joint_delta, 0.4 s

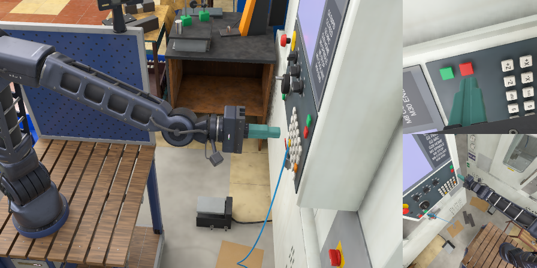R joints -54 7 25 103 -30 -21 -64, 270 719 1459, 0 100 0, 0 0 -100, 0. Camera 931 606 2042, -74 -7 -67, -9 100 0

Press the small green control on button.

R497520511446477538518501
